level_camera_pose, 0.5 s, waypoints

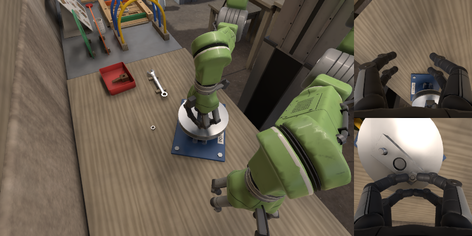R 74 481 346, 0 100 -1, 57 0 -82, 12, tips 18 -14 130, 18 14 130, -18 6 130, -18 -6 130. L 137 441 86, 0 100 0, -99 0 16, 69, tips 18 42 146, 18 -43 147, -18 -43 146, -18 43 146. Base. Camera 1416, 0 80 60, 100 0 0
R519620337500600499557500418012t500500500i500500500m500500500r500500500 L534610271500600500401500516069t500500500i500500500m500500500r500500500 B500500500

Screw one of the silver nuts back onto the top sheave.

R518619339500600500506500400015t500498500i500501500m500501500r500499500 L534610271500600500401500516070i500499500
